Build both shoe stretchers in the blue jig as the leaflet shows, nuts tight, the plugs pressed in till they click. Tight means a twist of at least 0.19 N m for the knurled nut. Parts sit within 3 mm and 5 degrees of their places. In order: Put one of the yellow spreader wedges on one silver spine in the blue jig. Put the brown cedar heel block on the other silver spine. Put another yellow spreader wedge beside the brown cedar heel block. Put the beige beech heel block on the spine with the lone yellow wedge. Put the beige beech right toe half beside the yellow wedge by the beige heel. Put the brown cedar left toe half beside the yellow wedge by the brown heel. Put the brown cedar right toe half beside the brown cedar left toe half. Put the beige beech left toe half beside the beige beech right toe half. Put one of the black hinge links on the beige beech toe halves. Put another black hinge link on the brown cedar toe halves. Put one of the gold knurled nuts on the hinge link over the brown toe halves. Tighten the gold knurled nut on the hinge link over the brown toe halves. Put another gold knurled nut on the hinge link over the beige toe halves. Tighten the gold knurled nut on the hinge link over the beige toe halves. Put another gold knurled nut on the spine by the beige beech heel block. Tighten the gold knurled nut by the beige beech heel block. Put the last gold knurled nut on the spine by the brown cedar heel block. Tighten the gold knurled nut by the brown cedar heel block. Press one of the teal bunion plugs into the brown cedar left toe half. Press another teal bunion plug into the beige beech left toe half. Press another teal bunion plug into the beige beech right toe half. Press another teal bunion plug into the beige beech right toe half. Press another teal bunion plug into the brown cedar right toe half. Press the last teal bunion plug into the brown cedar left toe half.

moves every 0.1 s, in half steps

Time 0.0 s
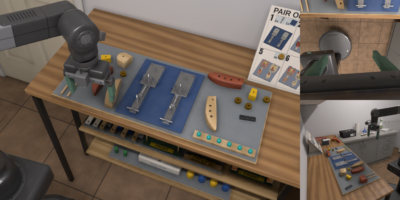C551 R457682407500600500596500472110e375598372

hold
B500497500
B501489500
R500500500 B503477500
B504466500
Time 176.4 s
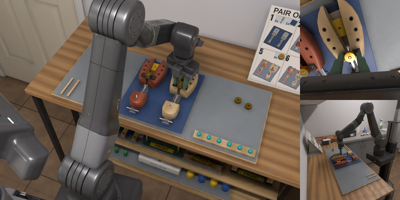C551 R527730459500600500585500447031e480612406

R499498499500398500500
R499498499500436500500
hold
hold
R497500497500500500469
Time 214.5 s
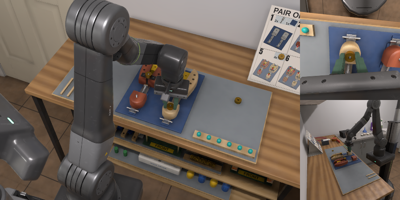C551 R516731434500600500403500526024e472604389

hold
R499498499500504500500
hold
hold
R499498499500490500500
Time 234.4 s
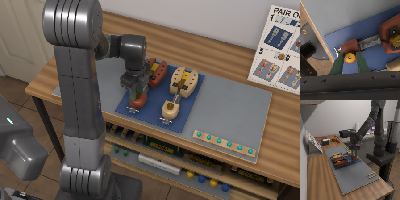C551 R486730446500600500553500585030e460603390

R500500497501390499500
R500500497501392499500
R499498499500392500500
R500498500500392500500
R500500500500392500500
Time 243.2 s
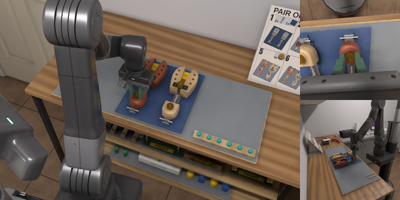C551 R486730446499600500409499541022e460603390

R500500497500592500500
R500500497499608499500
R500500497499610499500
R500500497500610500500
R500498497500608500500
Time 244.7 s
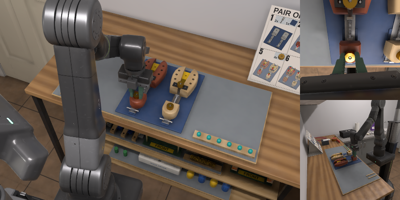C551 R486730446500600500592500460022e460603390

R500498497500610500500
R499498499500610500500
R499498499500608500500
R500498500500608500500
R501498499500610500500
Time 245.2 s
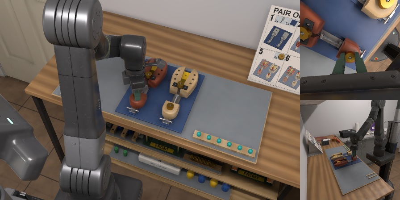C551 R486730446500600500511500401022e460603390

R501498499500610500500
R499498499500608500500
R499498499500608500500
R499498499500610500500
R500498497500610500500
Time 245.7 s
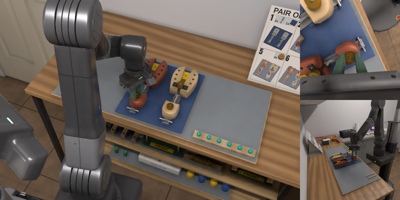C551 R486730446500600500419500441022e460603390

R500498497500608500500
R499498499500600500510
R499498499500564500508
hold
hold
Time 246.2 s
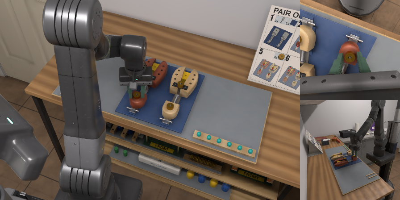C551 R486730446500600500400500496032e460603390

R501500499500492500500
R501500499500454500500
R500500500500412500500
R499498499500394500500
R499498499500392500500
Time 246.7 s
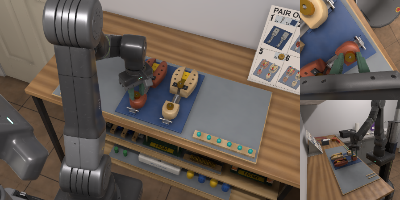C551 R486730446500600500424500435030e460603390

R500500497500390500500
R501500499500390500500
R500500500501392501500
R499498499501392501500
R500498497500390500500
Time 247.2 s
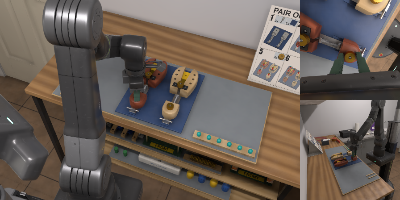C551 R486730446500600500518500402030e460603390

R500500497500390500500
R500500500500392500500
R500500500500392500500
R499500499500392500500
R500498497500392500500
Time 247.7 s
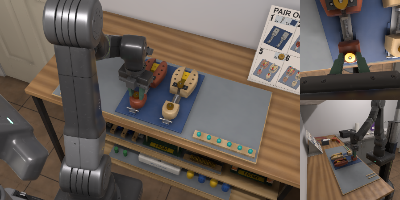C551 R486730446500600500594500466030e460603390

R501498499500390500500
R500500500500390500500
R499500499500392500500
R499498499501392499500
R501498499501390499500
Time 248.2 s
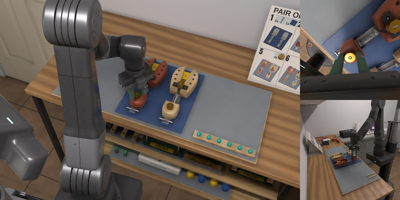C551 R486730446500600500576500565030e460603390

R501500499500390500500
R500500500500392500500
R499500499500392500500
R499498499500392500500
R499498499500392500500
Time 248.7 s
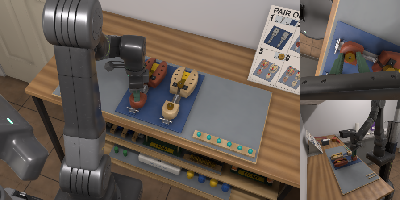C551 R486730446500600500482500598030e460603390

R500500500500390500500
R501500499500390500500
R500500497500392500500
R499498499500400500500
R500498500500438500500
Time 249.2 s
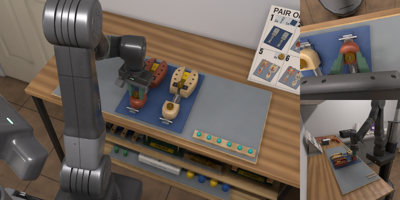C551 R486730446500600500409500541030e460603390

R500500500500478500500
R500500497
R500498497500500500470
hold
R500500500
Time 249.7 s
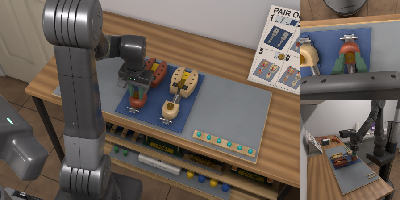C551 R486730446500600500407500537024e460603390

hold
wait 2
R500500500500548500500
R500500500500594500500
R500500500500608500500
R500500500501608499500
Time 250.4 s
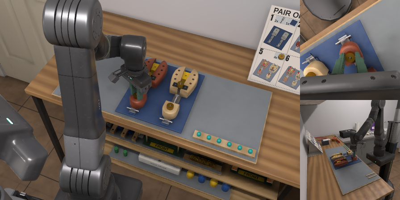C551 R486730446500600500441500581024e460603390

R500500500501608499500
R500500500500608500500
R500500500500610500500
R500500500500610500500
R499500499500608500500
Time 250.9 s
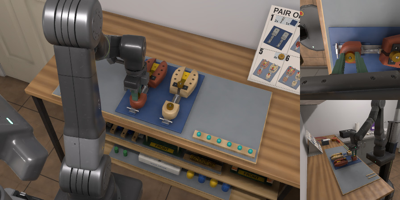C551 R486730446500600500540500592024e460603390

R500500497500608500500
R500500497500610500500
R500500497500610500500
R500500497500608500500
R500500497500608500500
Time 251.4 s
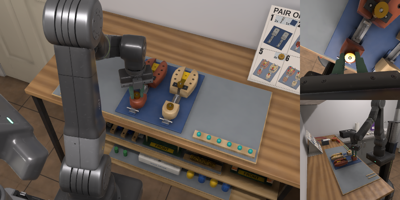C551 R486730446500600500599500511024e460603390

R499500499500610500500
R499500499500610500500
R499500499500608500500
R499500499500608500500
R499500499500610500500
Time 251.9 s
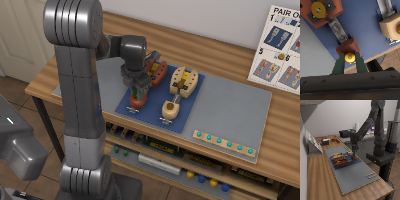C551 R486730446500600500560500420024e460603390

R499500499500610500500
R499500499500608500500
R499500499500608500500
R499500499500610500500
R499500499500610500500
